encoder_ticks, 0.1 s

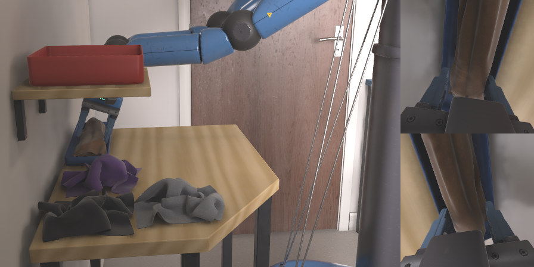R joints -11 48 40 0 -68 -80, 751 -92 46, 33 6 -94, 95 0 33, 60. L joints -14 50 36 -2 -67 -77, 750 56 49, 32 -5 -95, -95 1 -32, 60. Torso joints 682. Base. Camera 638 1354 402, -13 -96 -27, -99 13 0
1928,2589,2502,2045,1272,1140,60,1890,2616,2457,2029,1287,1177,60,682,0,0,2048

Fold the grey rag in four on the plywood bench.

1927,2556,2609,2043,1205,1141,60,1888,2576,2576,2028,1213,1177,60,682,0,0,2048
